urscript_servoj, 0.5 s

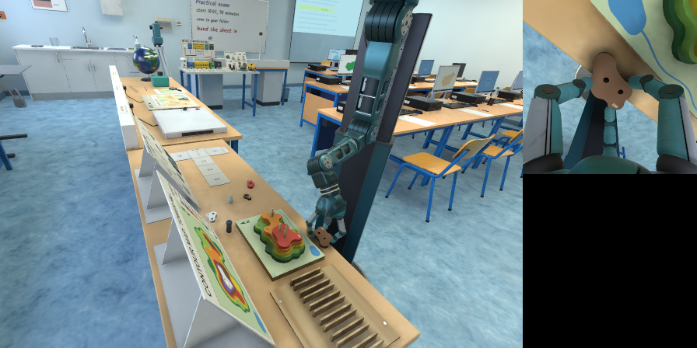R joints 14 -12 94 40 -82 88, 315 13 817, 0 0 -100, -31 -95 0, 59, tips 0 -38 152, 35 20 152, -31 18 152. Torso joints 823. Base. Camera 1022 147 1407, -76 -43 -49, -53 85 7
servoj([0.2483, -0.2037, 1.6470, 0.7045, -1.4319, 1.5405])
rq_move(153)
set_thumb([0.000, -0.038, 0.152])
set_index([0.035, 0.020, 0.152])
set_middle([-0.031, 0.018, 0.152])
set_torso([0.823])
set_base([0.000, 0.000, 0.0000])

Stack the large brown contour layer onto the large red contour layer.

servoj([0.3227, -0.0406, 1.8520, 0.7436, -1.7950, 1.6815])
rq_move(179)
set_thumb([0.000, -0.032, 0.151])
set_index([0.025, 0.014, 0.150])
set_middle([-0.025, 0.016, 0.151])
set_base([0.000, 0.000, -0.0002])
